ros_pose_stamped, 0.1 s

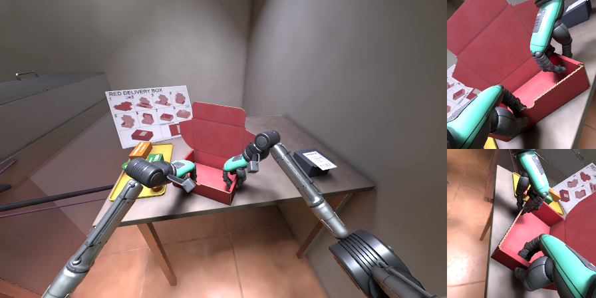R 523 -137 866, -7 -11 -99, 54 83 -13, 4, tips 15 37 122, 22 56 123, 6 56 123, -10 43 56, -22 41 51. L 547 23 872, 16 -10 -98, -83 52 -19, 0, tips 15 -40 124, 24 -51 126, 6 -51 124, -10 -43 56, -22 -41 51. Base. Head -10 26. Camera 157 -17 1287, 81 -16 -56, -18 -98 3
right_pose: {position: {x: 0.5227, y: -0.1366, z: 0.8657}, orientation: {x: -0.281, y: -0.957, z: 0.063, w: 0.019}}
right_gripper: {position: 0.0037}
right_thumb: {thumb_x: 0.0147, thumb_y: 0.0375, thumb_z: 0.1223}
right_index: {index_x: 0.0222, index_y: 0.0560, index_z: 0.1232}
right_middle: {middle_x: 0.0061, middle_y: 0.0564, middle_z: 0.1226}
right_ring: {ring_x: -0.0101, ring_y: 0.0428, ring_z: 0.0563}
right_little: {little_x: -0.0217, little_y: 0.0413, little_z: 0.0514}
left_pose: {position: {x: 0.5473, y: 0.0228, z: 0.8720}, orientation: {x: -0.480, y: 0.872, z: -0.084, w: 0.045}}
left_gripper: {position: 0.0000}
left_thumb: {thumb_x: 0.0148, thumb_y: -0.0401, thumb_z: 0.1238}
left_index: {index_x: 0.0245, index_y: -0.0512, index_z: 0.1259}
left_middle: {middle_x: 0.0059, middle_y: -0.0513, middle_z: 0.1245}
left_ring: {ring_x: -0.0103, ring_y: -0.0429, ring_z: 0.0559}
left_little: {little_x: -0.0218, little_y: -0.0415, little_z: 0.0512}
base: {forward: 0.0000, left: 0.0000, turn_left: 0.000}
head: {pan: -0.178, tilt: 0.448}

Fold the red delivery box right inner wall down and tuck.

right_pose: {position: {x: 0.5251, y: -0.1348, z: 0.8702}, orientation: {x: -0.282, y: -0.960, z: -0.005, w: 0.000}}
right_gripper: {position: 0.0000}
right_thumb: {thumb_x: 0.0204, thumb_y: 0.0724, thumb_z: 0.1032}
right_index: {index_x: 0.0206, index_y: 0.0438, index_z: 0.1180}
right_middle: {middle_x: 0.0055, middle_y: 0.0467, middle_z: 0.1180}
right_ring: {ring_x: -0.0106, ring_y: 0.0425, ring_z: 0.0563}
right_little: {little_x: -0.0214, little_y: 0.0415, little_z: 0.0514}
left_pose: {position: {x: 0.5464, y: 0.0237, z: 0.8578}, orientation: {x: -0.480, y: 0.873, z: -0.076, w: 0.040}}
left_gripper: {position: 0.0005}
left_thumb: {thumb_x: 0.0215, thumb_y: -0.0796, thumb_z: 0.1006}
left_index: {index_x: 0.0168, index_y: -0.0283, index_z: 0.1140}
left_middle: {middle_x: 0.0045, middle_y: -0.0332, middle_z: 0.1135}
left_ring: {ring_x: -0.0101, ring_y: -0.0424, ring_z: 0.0560}
left_little: {little_x: -0.0212, little_y: -0.0409, little_z: 0.0516}
base: {forward: 0.0001, left: 0.0001, turn_left: 0.000}
head: {pan: -0.175, tilt: 0.450}
